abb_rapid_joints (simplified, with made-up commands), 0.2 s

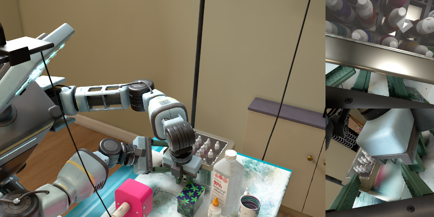R joints 123 -12 -90 81 -166 47 -68, 576 299 74, 66 71 -25, 48 -65 -59, 74. L joints 139 33 -96 75 88 -100 131, 643 274 18, 0 24 -97, 100 1 0, 27. Torso joints 189. Camera 976 -467 714, -43 77 -47, 86 50 2
T_ROB_R: MoveAbsJ [122.9,-11.8,-89.6,80.6,-166.4,47.5,-67.6], v10, fine, tool0;
T_ROB_R: g_MoveTo 74.2;
T_ROB_L: MoveAbsJ [139.1,33.2,-95.8,75.4,87.6,-100.4,131.3], v10, fine, tool0;
T_ROB_L: g_MoveTo 27.1;
Set_torso [189.1];

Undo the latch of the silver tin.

T_ROB_R: MoveAbsJ [123.8,-12.9,-91.6,78.9,-163.4,47.5,-70.4], v60, fine, tool0;
T_ROB_R: g_MoveTo 72.2;
T_ROB_L: MoveAbsJ [139.1,33.3,-95.8,75.3,87.6,-100.4,131.1], v10, fine, tool0;
